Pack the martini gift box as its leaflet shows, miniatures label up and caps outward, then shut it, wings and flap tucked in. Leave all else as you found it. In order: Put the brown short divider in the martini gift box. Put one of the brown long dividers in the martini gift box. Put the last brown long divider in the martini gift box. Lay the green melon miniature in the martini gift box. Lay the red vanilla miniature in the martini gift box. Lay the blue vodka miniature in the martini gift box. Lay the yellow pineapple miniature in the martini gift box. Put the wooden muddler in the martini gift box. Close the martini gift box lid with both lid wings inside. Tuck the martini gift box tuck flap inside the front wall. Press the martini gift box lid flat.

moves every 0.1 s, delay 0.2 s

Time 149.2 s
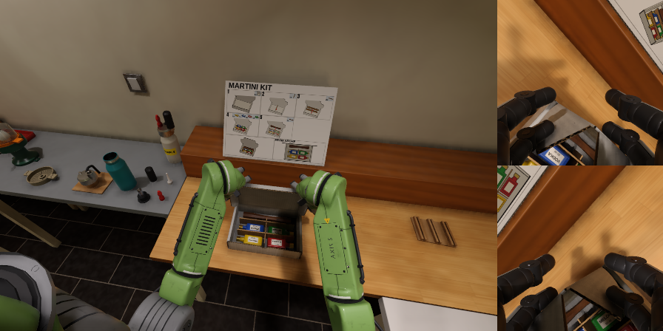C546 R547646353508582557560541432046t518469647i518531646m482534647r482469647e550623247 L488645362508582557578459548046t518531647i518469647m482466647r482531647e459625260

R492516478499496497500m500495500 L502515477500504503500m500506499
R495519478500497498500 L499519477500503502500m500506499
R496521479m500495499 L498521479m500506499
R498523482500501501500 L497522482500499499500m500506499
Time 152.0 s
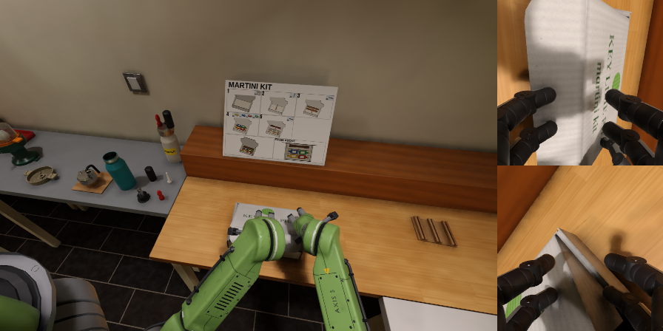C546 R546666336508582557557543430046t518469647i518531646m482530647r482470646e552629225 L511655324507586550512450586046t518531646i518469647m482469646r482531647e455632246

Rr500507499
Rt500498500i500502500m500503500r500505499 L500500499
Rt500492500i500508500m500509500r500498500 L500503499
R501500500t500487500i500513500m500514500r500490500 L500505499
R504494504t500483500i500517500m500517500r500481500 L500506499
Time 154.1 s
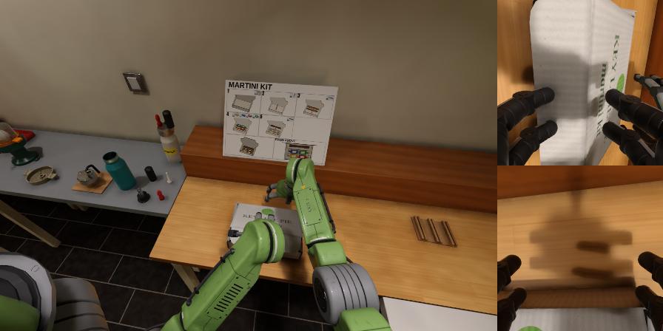C546 R533676369494596528598510484111t518436647i518563647m482564646r482436647e546617275 L511658324507587550512450586047t518531646i518468647m482469647r482531647e454633245

L501511504
L501511506
L501510508
Rr500500499 L501509510
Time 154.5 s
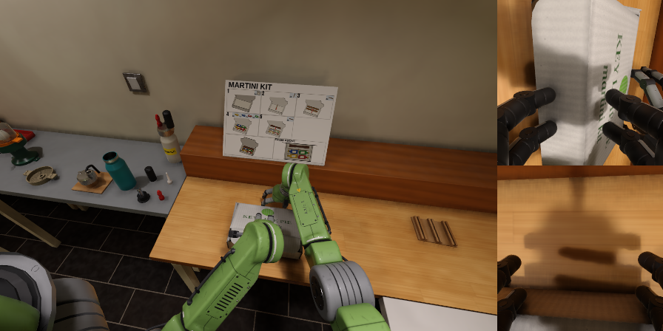C546 R531681369493596527599510489111t518436647i518563647m482564646r482436647e545618275 L511662325507587549512450586046t518531646i518469646m482469646r482531647e454634245

L502508511
Rr500499499 L502508511
Rm500499501 L502507512500500500500i500502500m500502500
L501509509493500501500i500504500m500504500
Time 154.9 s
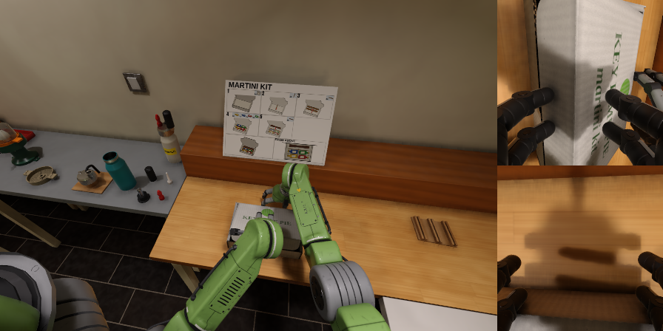C546 R531681369493596527599510489111t518436647i518563647m482565646r482437647e545618275 L512666329507587549512451586048t518531646i518467646m482467647r482531647e456635247

L500510504487500502500
Rr500498500 L500510499487500502500i500505500m500505500
R500499498m500498500r500498500 L499508494490500501500i500505500m500505500
R503489500r500498500 L498509491492500501500t500497500i500506499m500506499r500494499
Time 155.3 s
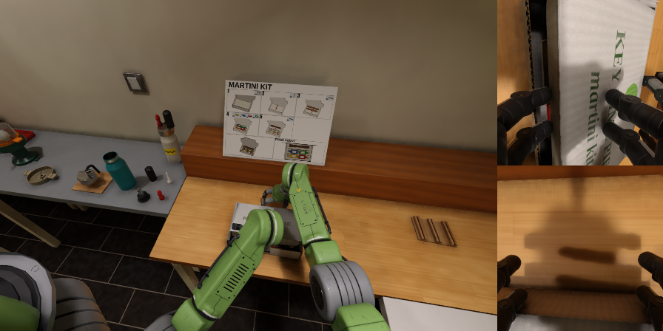C546 R531681369493596527599510489111t518436647i518563647m482565647r482437647e545618275 L512670332505592540513460591048t518531646i518467646m482466647r482531647e460635252

R507477501 L498507490494500501500t500493499i500510498m500511498r500487498
R517466500502501499500 L499505489499500500500i500509498m500510498r500485497
R528463497503501497500m500501500r500501500 L498504487505500500500i500508498m500509498r500488498
R537466493505501496500 L498508487510500499500t500494499i500507499m500507498r500489498
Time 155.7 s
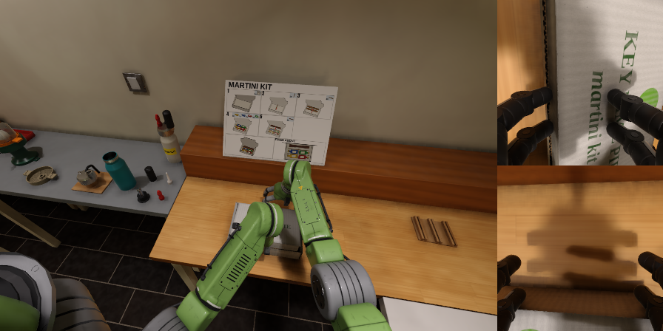C546 R532677369493596527599510489111t518436647i518563647m482563647r482435647e546617275 L512672329504596529513470595048t518532647i518468647m482467647r482534647e461633254

R542473489506501495500 L498511488513500498500t500497499i500505499m500505499r500493499
R544479485506501494500 L499512491512500498500
R545481482506501494500 L500512494508500499500t500499500i500502500r500495500
R544484478506501494500 L500512497505500499500i500499501m500499501r500496500
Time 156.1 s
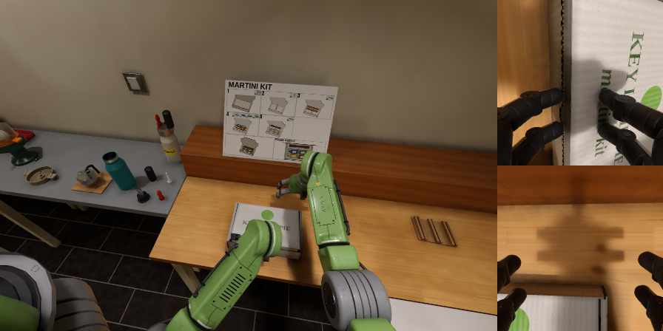C546 R547663367498594534599506488111t518436647i518563647m482564647r482436647e550615269 L511675325506591541513458590031t518524645i518477645m482477645r482525645e455637246

R544487475506501495500 L500510498t500500501i500497501m500497501r500497500
R542490472506501495500e506503468 L500506498501501500500t500505501i500494501m500494501r500503500
R539491471505501495500 Lt500506501r500504501
R530493476504501495500 Li500495501m500495501
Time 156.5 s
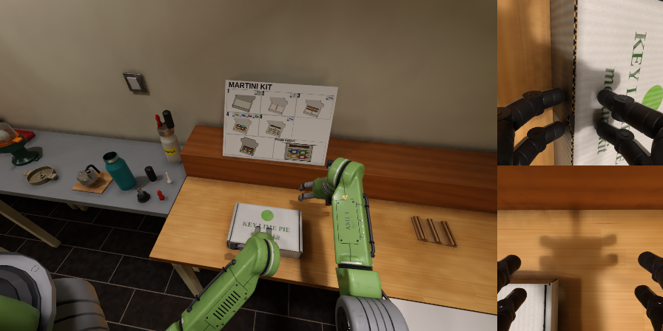C546 R566656359505590543599500488111t518436647i518563647m482564647r482436647e554618258 L511679325507587549512450586030t518523645i518477645m482477645r482525646e451638242

R520496484503501496500
R510498493 Lt500502500i500496501m500496501r500504501
R503499498 Lt500502500r500504501
Li500498500m500498500r500505501
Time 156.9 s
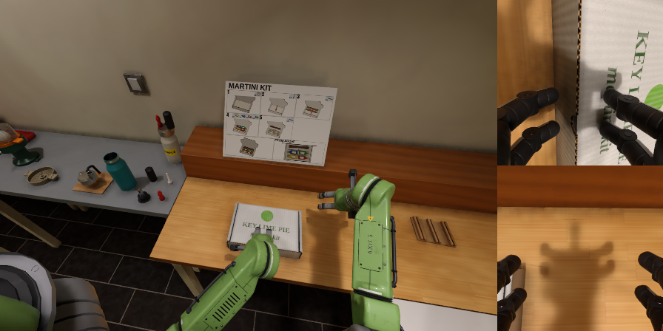C546 R578654350510587548599496487111t518436647i518564647m482564647r482436647e555620247 L511681325507586550512450586041t518529646i518472646m482472646r482528646e450639243

L499500499
L499497498t500503500i500497500m500497500r500505500
R500499498 L499485496t500508500i500492500m500492500r500510500
L497472495t500512500i500488500m500488500r500511499
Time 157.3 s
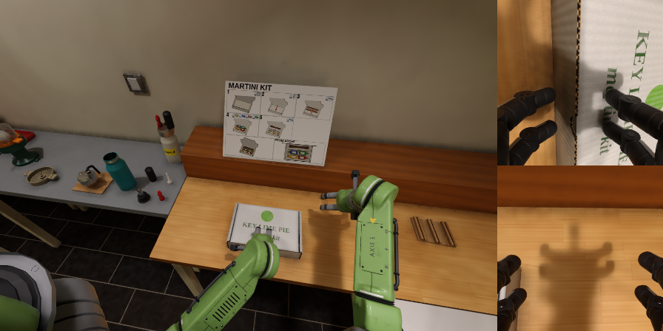C546 R580653349512587549599494486111t518436647i518563647m482564647r482436647e555620246 L511681324507587549513450586046t518531646i518469647m482469647r482532647e450639242

L488462500r500508500
L478459509500499501500i500494500m500494500
L468468521500499502500r500501500
L460481531
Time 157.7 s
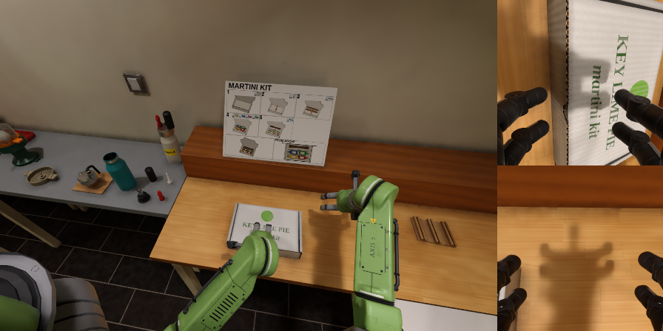C546 R580653349512587549599494486111t518436647i518563647m482564647r482436647e555620246 L509671324507587550513450586066t518541646i518459647m482459647r482542647e450637242

L457488536500499502500
L457490536501499502500
L456490536501499502500
L456490536
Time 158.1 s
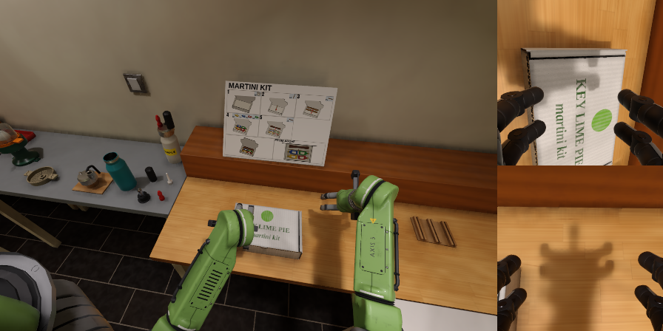C546 R580653349512587548599494486111t518436647i518563647m482564647r482436647e555620247 L494661335505587549513451586070t518543646i518457647m482457647r482543647e453635243

L456490536501499502500
L457490536
L457490536501499502500
L459491534
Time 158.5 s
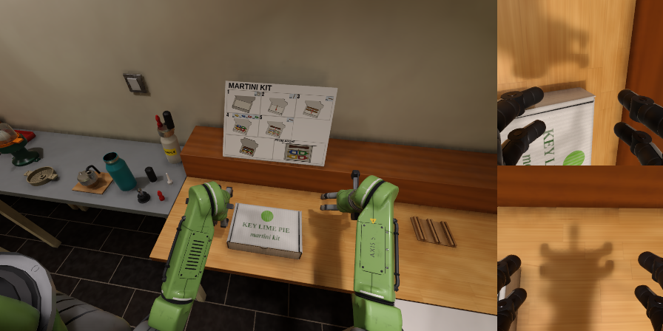C546 R580653349512587549599494486111t518436647i518563647m482564647r482436647e555620246 L475657350504587549513451586070t518543646i518457647m482457647r482543647e455633251

L467493526501500502500
L478495517
L489496508
hold
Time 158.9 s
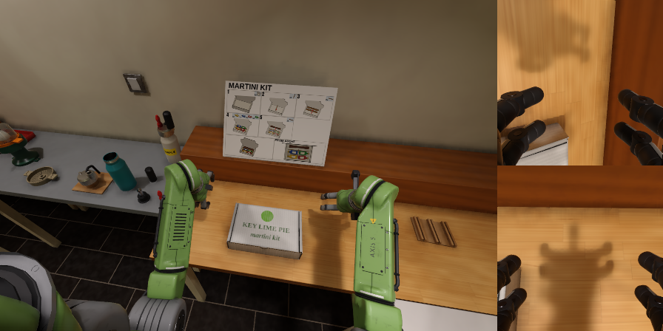C546 R580653349512587548599494486111t518436647i518563647m482564647r482436647e555620246 L459654364502587550514451586070t518543646i518457647m482457647r482543647e454631263

hold
hold
hold
hold
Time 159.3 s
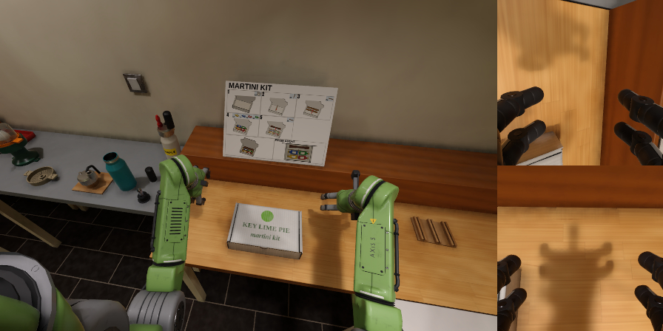C546 R580653349512587549599494486111t518436647i518563647m482564647r482436647e555620246 L456653366501587550514450586070t518543646i518457647m482457647r482543647e454631265

L500500500
hold
hold
hold
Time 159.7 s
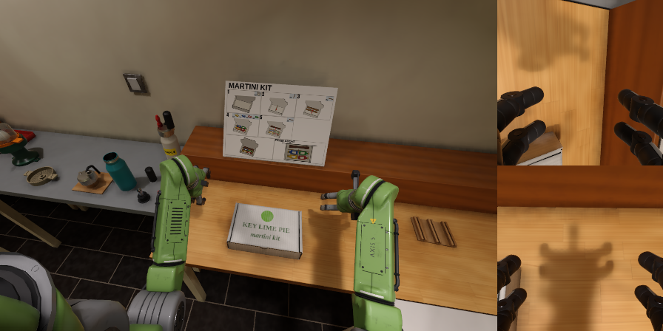C546 R580653349512587548599494486111t518436647i518563647m482564647r482436647e555620246 L456653367501587550514450586070t518543646i518457647m482457647r482543647e454631265

hold
hold
hold
hold
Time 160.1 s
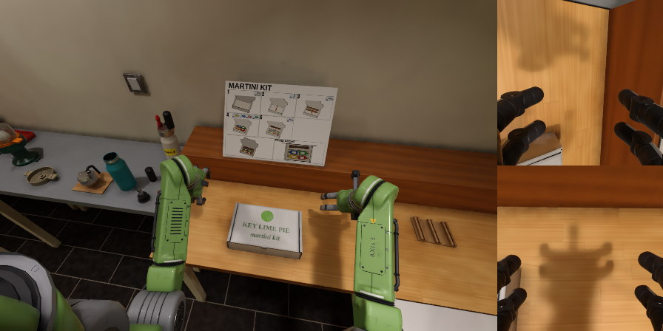C546 R580653349512587548599494486111t518436647i518563647m482564647r482436647e555620246 L456653367501587550514450586070t518543646i518457647m482457647r482543647e454631265

hold
hold
hold
hold
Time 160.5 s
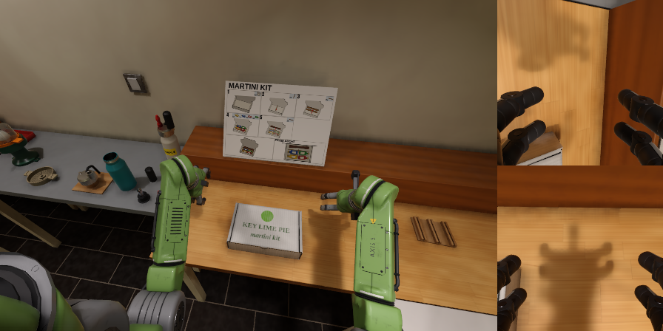C546 R580653349512587548599494486111t518436647i518563647m482564647r482436647e555620246 L456653367501587550514450586070t518543646i518457647m482457647r482543647e454631265

done
